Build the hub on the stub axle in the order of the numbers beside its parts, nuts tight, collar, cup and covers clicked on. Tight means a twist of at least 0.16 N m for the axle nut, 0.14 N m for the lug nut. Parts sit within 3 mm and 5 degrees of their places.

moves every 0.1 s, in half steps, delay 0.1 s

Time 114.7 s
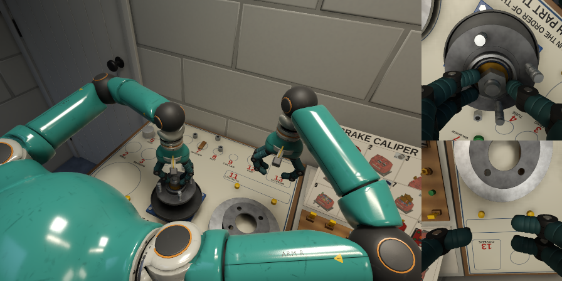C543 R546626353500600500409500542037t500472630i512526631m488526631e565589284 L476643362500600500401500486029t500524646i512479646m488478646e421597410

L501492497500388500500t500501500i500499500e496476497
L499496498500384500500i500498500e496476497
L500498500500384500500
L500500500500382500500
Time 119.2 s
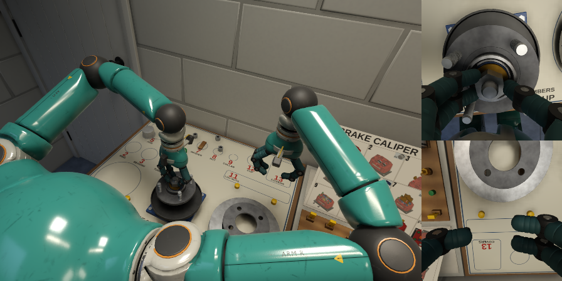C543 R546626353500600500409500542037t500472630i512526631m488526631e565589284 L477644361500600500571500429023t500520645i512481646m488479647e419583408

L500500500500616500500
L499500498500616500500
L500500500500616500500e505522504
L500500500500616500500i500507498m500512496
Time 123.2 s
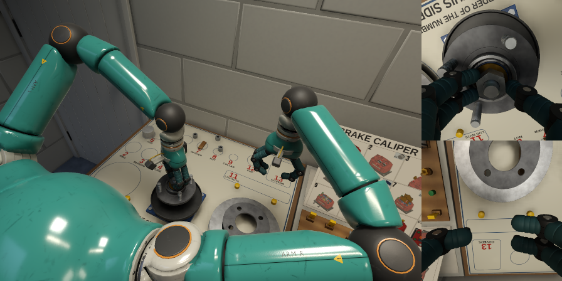C543 R546626353500600500409500542037t500472630i512526631m488526631e565589284 L477645362499600500438500579026t500522646i512480647m488480646e416557393

Lt500491497i500507498
Lm500507498
L501500502500508500500t500491497
L503500501500548500500
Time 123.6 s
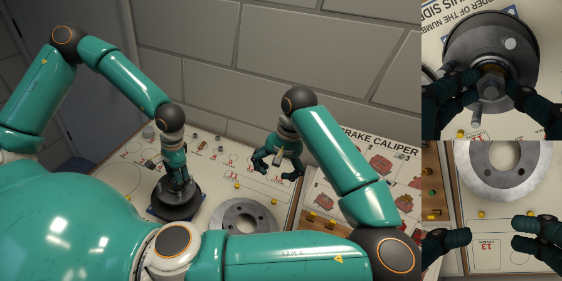C543 R546626353500600500409500542037t500472630i512526631m488526631e565589284 L476645362499600499440500580024t500522645i512480646m488480646e416557394

L503500501500590500500
L503500501499610498500t500489497i500508498m500508498
L503500501499616498500t500488496
L503500501500616500500t500487495i500510497m500510497e504532521
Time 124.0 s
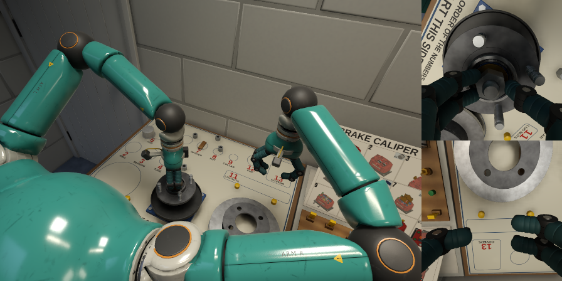C543 R546626353500600500409500542037t500472630i512526631m488526631e565589284 L477645362500600500502501600024t500521645i512480646m488480646e416562398

L504500500500618500500t500487496
L504500498500616500500t500488496
L504498498500616500500
L504500498500618500500e504530516
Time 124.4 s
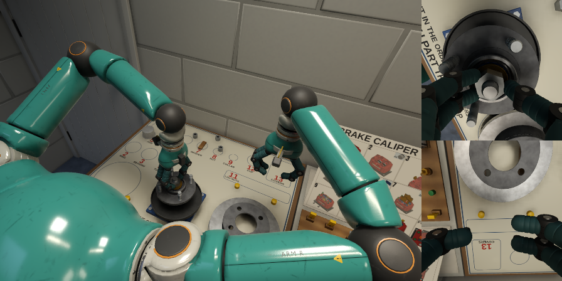C543 R546626353500600500409500542037t500472630i512526631m488526631e565589284 L477645362499600500579500562023t500521645i512480646m488480646e417570403

L504500498497618499500
L504498498497616499500
L502498499500616500500e505524509
L502500499500616500500
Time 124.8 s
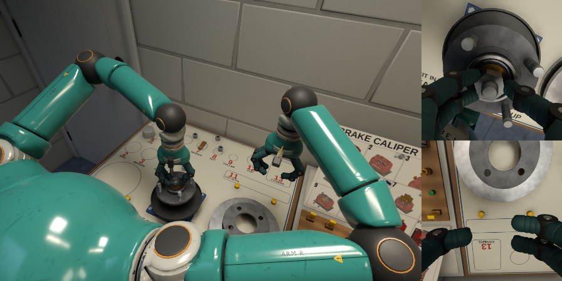C543 R546626353500600500409500542037t500472630i512526631m488526631e565589284 L477645362499600499598500478023t500520645i512480646m488480646e418577406

L501500497500618500500
L502498499499616498500
L502500499499618498500e502524508
L500500500500618500500
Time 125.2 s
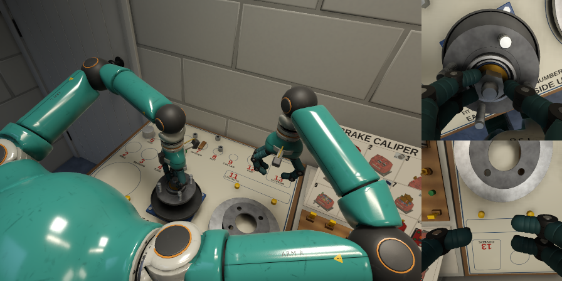C543 R546626353500600500409500542037t500472630i512526631m488526631e565589284 L477645361500600500545500410023t500520645i512481646m488480646e419584408

L500498500500616500500
L500500500498616501500
L500500500498616501500e505522504
L501498502500616500500
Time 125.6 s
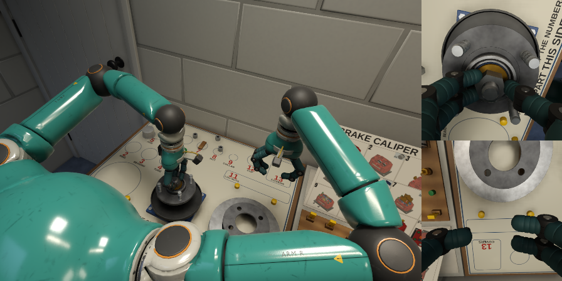C543 R546626353500600500409500542037t500472630i512526631m488526631e565589284 L477645361500600500469500405023t500521645i512482646m488480646e420589410

L501498502500618500500
L501498502500618500500e502518504
L501498502500608500500t500490497i500505499m500508498
L501498502500568500500t500496499i500502499m500502499
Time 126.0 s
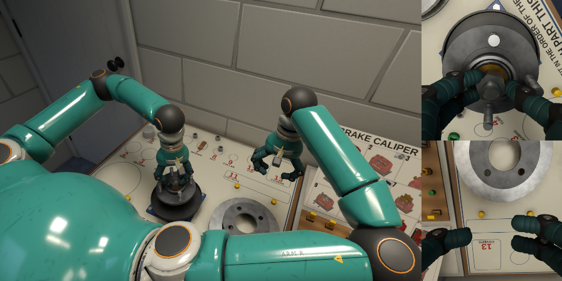C543 R546626353500600500409500542037t500472630i512526631m488526631e565589284 L476645361500600500403500474023t500521645i512483646m488481646e421594410

L503496501t500501500i500499500m500499500
L503496501t500502500i500498500m500497500
L501494502500490500500t500502499i500497500m500497500
L500490500500450500500
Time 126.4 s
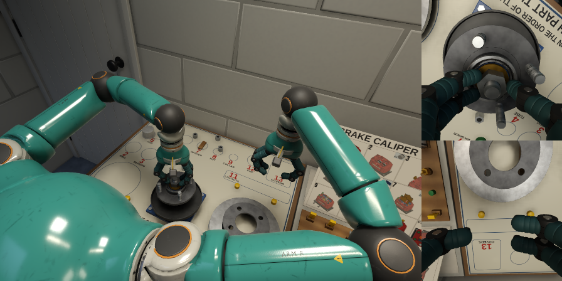C543 R546626353500600500409500542037t500472630i512526631m488526631e565589284 L476644361500600500400500493028t500525646i512481646m488479646e421595410

L500486500500408500500
L501492497500390500500i500498500e496470497
L501498497500384500500i500498500m500499500e496468493
L500500500500384500500i500498500
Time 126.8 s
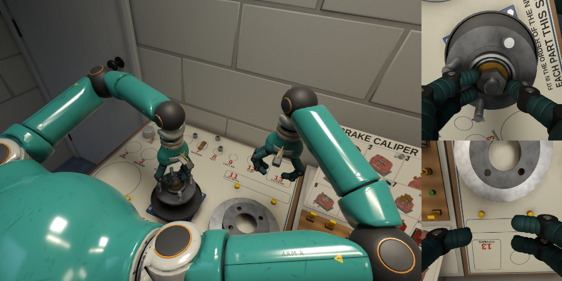C543 R546626353500600500409500542037t500472630i512526631m488526631e565589284 L477642361500600500420500440030t500525645i512479646m488478646e420591410

L501500502500384500500
L500500500500382500500
L502500499500382500500e497470490
L502500499502384499500
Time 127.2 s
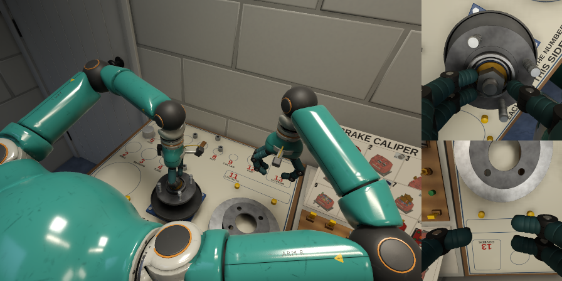C543 R546626353500600500409500542037t500472630i512526631m488526631e565588284 L477642361500600499508499400031t500525645i512477646m488477646e419585409

L500500500502384499500
L501500502500384500500
L501500502500384500500
L501498502500384500500e495466487
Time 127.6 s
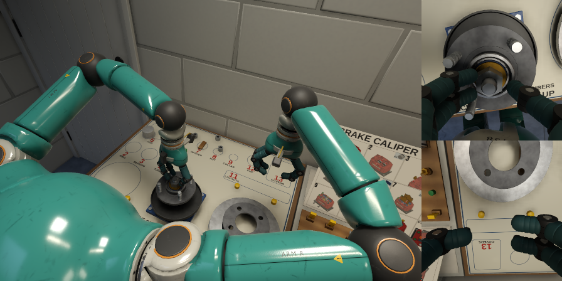C543 R546626353500600500409500542037t500472630i512526631m488526631e565589284 L477642361500600500582500443031t500525645i512477646m488477646e418579407

L500500500500384500500
L498500501500382500500
L498502501500382500500
L499500503501384502500e494462480
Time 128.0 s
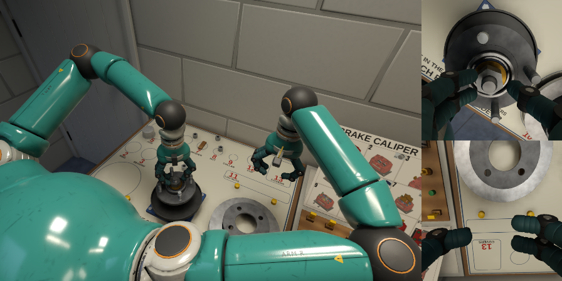C543 R546626353500600500409500542037t500472630i512526631m488526631e565589284 L477642362500600500596500528031t500525645i512477646m488477646e417572404

L499500503501384502500
L500498500502384499500
L500500500502384499500
L498500501500384500500
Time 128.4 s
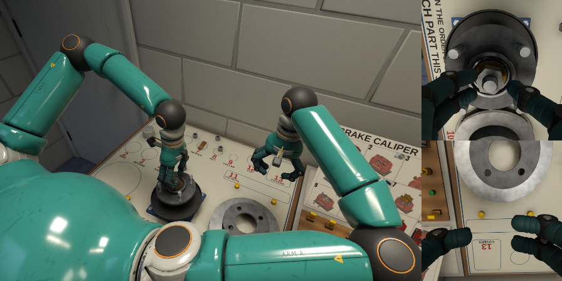C543 R546626353500600500409500542037t500472630i512526631m488526631e565589284 L477642362500600500539500592031t500525645i512477646m488477646e416565400

L498502501500382500500t500497500i500503500m500504500
L497510499500382500500t500496500i500504500e499464469
L497516499500392500500i500504500m500505500
L500512500500434500500t500501500i500501500m500501500
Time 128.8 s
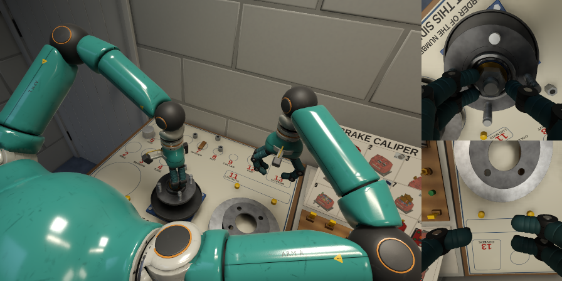C543 R546626353500600500409500542037t500472630i512526631m488526631e565589284 L477643362500600500463500593027t500523645i512479646m488479646e415557394

L500506500500480500500t500496499i500503499m500503499
Lt500493498i500504498m500505498
Lt500492498i500505499
Lt500492497i500506498m500506498
Lm500507498
